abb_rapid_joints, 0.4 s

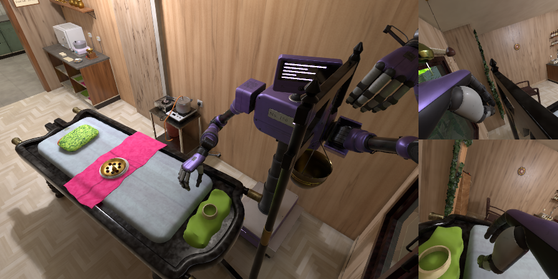R joints -1 38 -11 130 12 -62 52, 683 -363 213, 35 25 -90, 93 -22 30, 60, tips 26 38 218, 37 125 219, 7 125 219, -21 126 213, -48 129 191. L joints 137 45 -48 88 -90 113 -125, 500 370 1173, 34 -33 -88, -94 -4 -34, 0, tips 26 -71 217, 37 -92 220, 7 -90 218, -22 -92 213, -48 -96 191. Torso joints 587. Camera 1464 474 1664, -57 -49 -66, -66 75 0
T_ROB_R: MoveAbsJ [-1.1,37.6,-11.4,130.3,12.0,-62.2,52.2], vmax, fine, tool0;
T_ROB_R: g_MoveTo 60.4;
T_ROB_R: Set_thumb [26.0,38.3,217.7];
T_ROB_R: Set_index [36.7,124.9,219.4];
T_ROB_R: Set_middle [7.0,124.9,218.9];
T_ROB_R: Set_ring [-21.4,125.8,212.6];
T_ROB_R: Set_little [-47.8,129.1,191.1];
T_ROB_L: MoveAbsJ [136.9,45.2,-47.6,87.9,-90.3,112.9,-124.9], vmax, fine, tool0;
T_ROB_L: g_MoveTo 0.0;
T_ROB_L: Set_thumb [26.0,-71.0,217.1];
T_ROB_L: Set_index [37.0,-91.5,219.6];
T_ROB_L: Set_middle [7.3,-90.0,218.4];
T_ROB_L: Set_ring [-21.6,-92.5,212.8];
T_ROB_L: Set_little [-48.4,-95.6,191.0];
Set_torso [587.4];

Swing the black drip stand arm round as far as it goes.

T_ROB_R: MoveAbsJ [-3.4,41.0,-9.2,130.1,15.4,-58.8,51.3], vmax, fine, tool0;
T_ROB_R: Set_thumb [25.9,38.5,217.7];
T_ROB_R: Set_index [36.6,125.4,219.6];
T_ROB_R: Set_middle [7.0,124.2,219.0];
T_ROB_L: MoveAbsJ [136.7,45.3,-47.6,88.1,-90.3,112.9,-124.9], vmax, fine, tool0;
T_ROB_L: Set_thumb [26.9,-73.4,216.4];
T_ROB_L: Set_index [36.8,-89.4,218.9];
T_ROB_L: Set_middle [7.3,-90.1,218.3];
T_ROB_L: Set_ring [-21.6,-92.4,212.8];
T_ROB_L: Set_little [-48.3,-95.6,191.0];
Set_torso [588.8];
